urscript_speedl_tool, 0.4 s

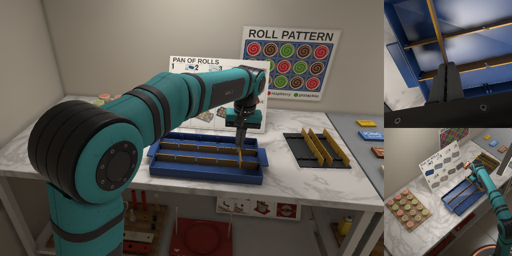R 173 513 754, 0 100 2, -99 0 11, 1. Base. Camera 599, 1 52 85, 100 -2 0

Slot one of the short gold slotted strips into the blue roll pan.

speedl(in_tool([0.000, 0.000, -0.002, 0.00, 0.03, 0.00]), a=5)
rq_move(255)
set_base([0.000, 0.000, 0.000])
